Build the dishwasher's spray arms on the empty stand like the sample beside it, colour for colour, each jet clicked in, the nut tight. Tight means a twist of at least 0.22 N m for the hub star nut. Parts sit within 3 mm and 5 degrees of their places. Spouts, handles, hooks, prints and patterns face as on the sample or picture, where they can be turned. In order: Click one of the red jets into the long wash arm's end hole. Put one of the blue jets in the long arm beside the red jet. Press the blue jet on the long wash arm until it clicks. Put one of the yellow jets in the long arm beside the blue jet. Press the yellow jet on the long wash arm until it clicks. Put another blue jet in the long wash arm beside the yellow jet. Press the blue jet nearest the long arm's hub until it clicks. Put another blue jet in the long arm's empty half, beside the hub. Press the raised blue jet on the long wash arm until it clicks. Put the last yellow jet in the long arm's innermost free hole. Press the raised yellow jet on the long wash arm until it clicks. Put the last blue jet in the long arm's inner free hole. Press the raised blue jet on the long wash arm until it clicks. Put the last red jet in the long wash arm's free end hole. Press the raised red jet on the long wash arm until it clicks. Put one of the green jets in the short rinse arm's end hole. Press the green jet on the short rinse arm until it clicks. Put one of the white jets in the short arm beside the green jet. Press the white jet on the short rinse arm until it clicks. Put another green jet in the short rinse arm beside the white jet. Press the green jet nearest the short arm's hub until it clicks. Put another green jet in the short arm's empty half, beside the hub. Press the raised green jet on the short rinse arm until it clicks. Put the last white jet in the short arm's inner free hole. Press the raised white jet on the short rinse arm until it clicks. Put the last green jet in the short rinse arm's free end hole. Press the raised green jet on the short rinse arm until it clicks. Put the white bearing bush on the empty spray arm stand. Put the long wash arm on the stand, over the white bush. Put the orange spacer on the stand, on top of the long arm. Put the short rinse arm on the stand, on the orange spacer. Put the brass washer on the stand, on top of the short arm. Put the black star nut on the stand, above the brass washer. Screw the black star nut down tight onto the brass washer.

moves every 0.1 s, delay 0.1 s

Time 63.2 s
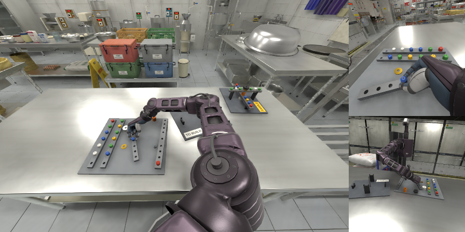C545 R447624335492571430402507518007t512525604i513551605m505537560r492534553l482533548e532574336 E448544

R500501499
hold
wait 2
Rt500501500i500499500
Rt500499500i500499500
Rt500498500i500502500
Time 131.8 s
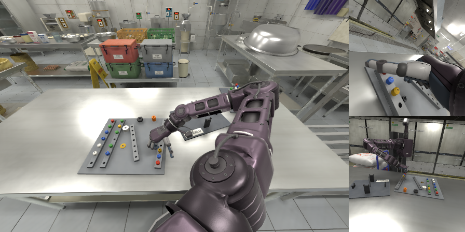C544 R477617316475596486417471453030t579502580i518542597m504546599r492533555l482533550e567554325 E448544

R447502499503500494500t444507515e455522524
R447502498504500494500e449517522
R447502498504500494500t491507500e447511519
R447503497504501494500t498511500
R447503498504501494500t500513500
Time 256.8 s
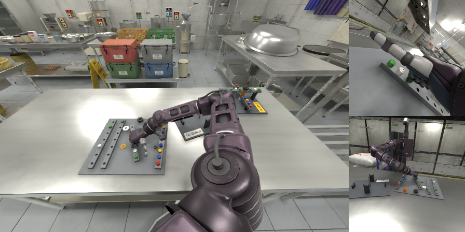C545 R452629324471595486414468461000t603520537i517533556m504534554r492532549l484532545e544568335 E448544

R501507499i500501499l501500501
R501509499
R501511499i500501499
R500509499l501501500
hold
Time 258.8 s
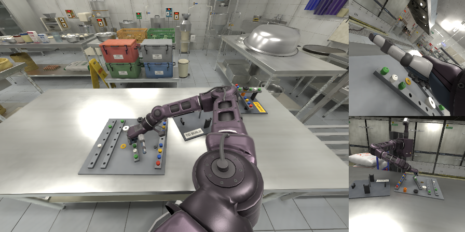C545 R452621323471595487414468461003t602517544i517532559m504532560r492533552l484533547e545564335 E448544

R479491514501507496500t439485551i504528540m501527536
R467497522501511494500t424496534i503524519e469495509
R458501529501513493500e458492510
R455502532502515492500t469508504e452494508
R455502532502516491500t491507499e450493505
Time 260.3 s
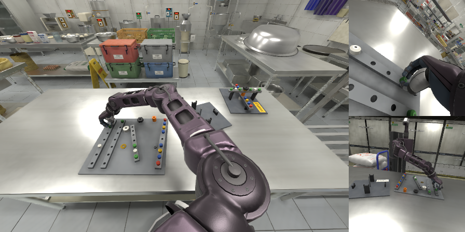C545 R408625356496600500401496510015t513526603i520554604m505554604r491534555l482533550e493562334 E448544

R500500499t500495501
Rt500505500i500497500m500496500
Rm500495500
Rm500495500
Rt500504500i500497500m500495500
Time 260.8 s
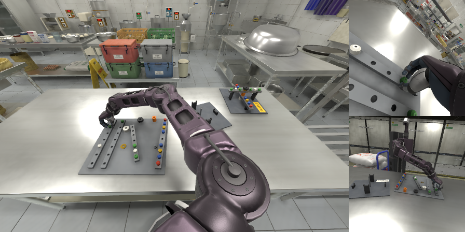C545 R408625356496600500401496510017t512525604i520555605m505554605r491534555l482533550e493563334 E448544

Rt500504500i500497501m500495500
Rt500499500i500497501m500497500
Ri500496500m500500499
Ri500494500
Ri500494500
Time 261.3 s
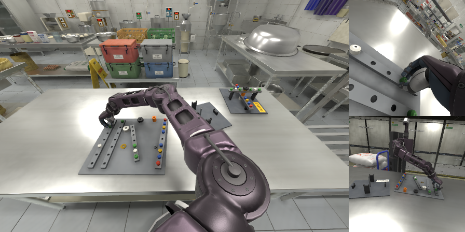C545 R408625356496600500401496510013t513525605i520550606m505552605r491534555l482533550e493563334 E448544

Ri500494500
Rt501506499i499498499m500498500
Rt501512497i498496498m500496499r500500498l501500498
Rt501513496i498496497m500495498
Ri499494497r500500497
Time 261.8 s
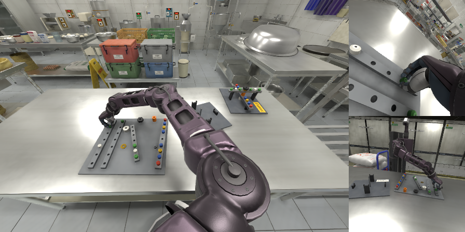C545 R408625356496600500401496510010t512527604i520548606m505551605r491534554l482533549e493563334 E448544

Rt502513496i499492497m500494497l501500498
R501494498t502515495i498491497m499493497r500500498
R504488497i498492497r500500498l501500498
R512487494m499492497r500500498l500500498
R523489491t502515495i498492497r500500498
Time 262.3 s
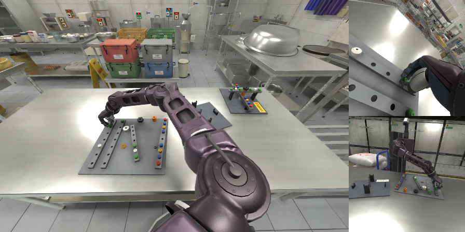C545 R410622356496600500401496510008t512528604i520547605m505551605r492534551l483533547e495561335 E448544

R535493486t502516495i498492497r500500498l500500498
R543496482t503519493i498491496m500491496r500500498e545484510
R547497480t503521492i497490496m500490495r500501498l500501498e548486506
R548497480t503522491i497489495m500489495e549492504
R545497482e546496500
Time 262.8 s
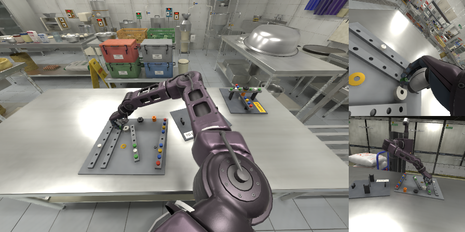C545 R430620348495600501401495510008t512528604i520547605m505550605r492534548l482533544e514553339 E448544

R538498484r500501499l500501499e538498498
R527499488
R516499492
R508499496t502518493i498491496m500490495r500501499l500501500
Rt502514495i499493497m500492496
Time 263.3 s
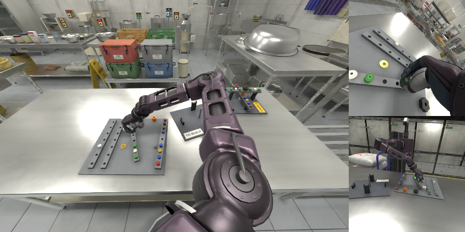C545 R445619343495600501401495510008t512528604i520546605m505551605r492535547l482534543e532553339 E448544

hold
hold
R498503498501500500500
R498506498502500501500
R499507498
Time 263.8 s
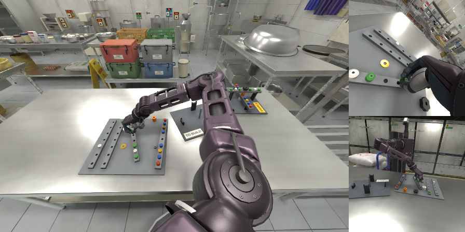C545 R445620343495600501401495510008t513528604i521546605m505551605r492536547l482535543e532553339 E448544

R500507498501500500500
R500508499
R499509499
R500509499
R500509500t501517494i497492497m500491496
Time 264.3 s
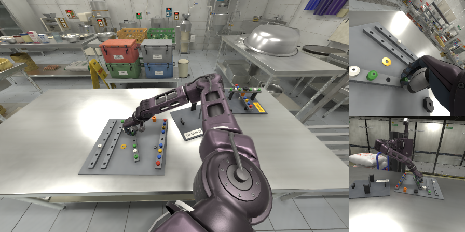C544 R444624343495600502401494510008t513528604i521546605m505550604r492536547l482535543e531555339 E448544

Rt502520492i497492497
Rt502522491i497490496m500490496
R500503500
R500500500
R500500500m500489495
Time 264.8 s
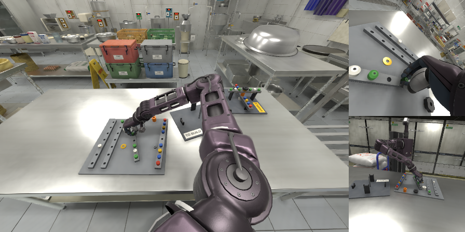C544 R444624343495600503401494510008t512528604i519547605m505550604r492536547l482535543e531555340 E448544

hold
hold
R500500500t501511497i499495498m499494498
Rt500501500i500501500m499500500
R500499499t500498500i500502500m500502500
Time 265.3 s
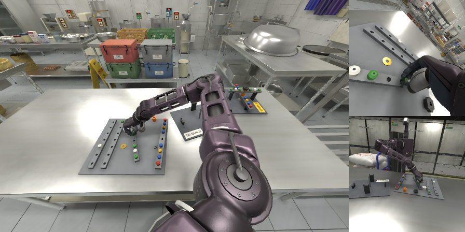C545 R445624343495600502401495510009t512527604i520547605m505551605r492536547l482535543e531555339 E448544

R500498499t500496500i500504500m500504500
R499492499t500491500i500513500m500509500r500500501l500500501
R499485499t501491500i500514500m500510500r500498505l501498504
R500481499499500500500t501495500i500509500m500505500r500499504l500499503
R500481499498500499500r500498504l501498504
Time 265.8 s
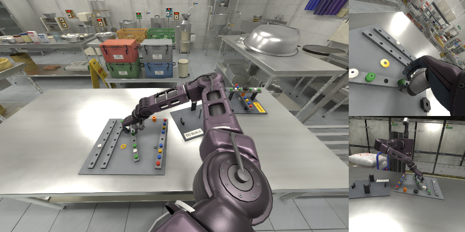C545 R445620343495600502401495510029t512518604i520560605m505561605r492535550l482534545e532554339 E448544

R500488499r500499504l500499503
Rr500499504l500499503
Rr500500503
Rl500500502
Rt507491501i498495501m498495501r500499496l501499497
Rt508483501i499494500m498493499
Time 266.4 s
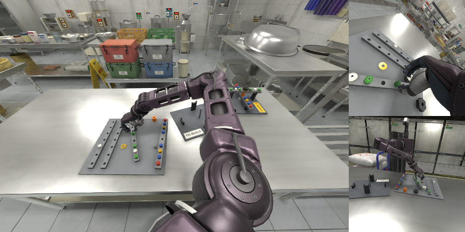C545 R445616343496600501401496510030t513518604i520561605m505561605r492534555l482533549e533552339 E448544

Rt508484501i499490498m499491497
Rt508487499i500490497m500491496r500499497
Rt508490499i500490497m501491496
Rt508492498i500491496m501491495
Rt508495498i499491496m500492495
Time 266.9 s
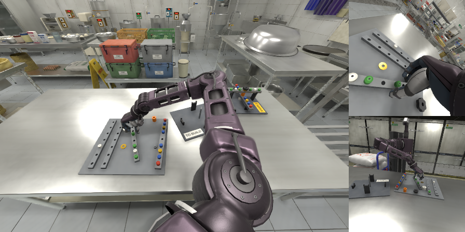C545 R445616343496600501401496510037t525498605i518548603m504548601r492532550l482532546e533552339 E448544

Rt509498498i499491496m500492495
Rt508499498i499492495m500492494
Rt508499498i499492495m500493494
Rt508500498i499492495m500493494
Rt508500498i499493495m500494494
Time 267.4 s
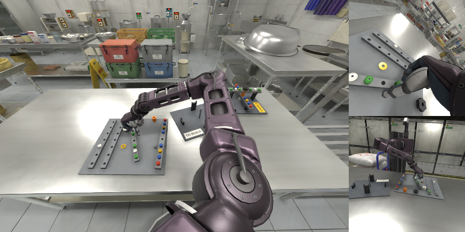C545 R445616343496600501401496510029t538493602i517535596m504536593r492532549l482532546e533552339 E448544

Rt508501498i499496496m500494494
R500500498500500501500t520503492i499497494m500490485
R500502498500500503500t521503490i500498494m500492486
R500505498501500505500t521504488i500498494m500495488
R500507499501500506500t520505486i500498494m500500492
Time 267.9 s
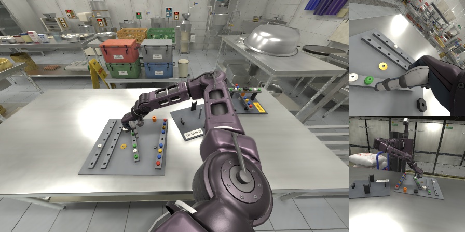C545 R445616342494600500401494510018t559495594i516527587m504523577r492532549l482532546e534553339 E448544

R500507498501500507500t518505485i500498493m500502493
R500507498501500507500t515506486i500499494m500502494
R501508497501500507500t514507484i500500494m500503494
R501508497501500507500t512507484i500500494m500503494
R500508497501500507500t511507484i500500494m500503495
